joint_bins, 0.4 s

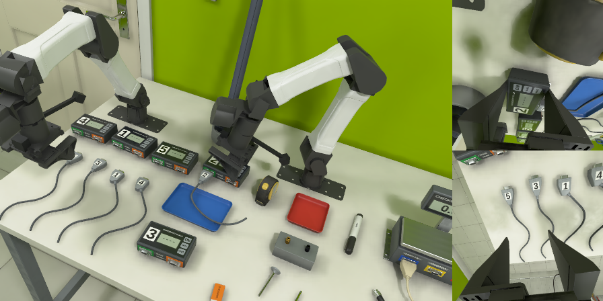R joints 2 30 68 87 92 1, 398 -294 118, -9 -4 -99, -2 100 -4, 75. L joints 63 -13 135 45 82 -30, 158 107 33, -2 -25 -97, 100 -7 0, 71. Camera 891 308 751, -72 -25 -65, -40 91 10

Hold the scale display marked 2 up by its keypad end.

130 126 133 127 124 144 177 128 128 121 139 128 124 219
